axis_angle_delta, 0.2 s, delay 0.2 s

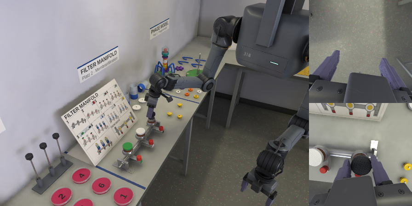R 462 -370 140, 12 -16 -98, -77 -63 0, 47. L 438 275 62, 0 0 -100, 0 -100 0, 94. Base. Camera 1116 437 904, -54 -63 -56, -76 65 0

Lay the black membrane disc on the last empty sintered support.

right position: 0.2 0.6 -0.2; rotation: 0.75 -0.35 0.56 0.2; gripper: 3.9
left position: 0.0 0.0 0.0
base: 0.0 0.0 0.0
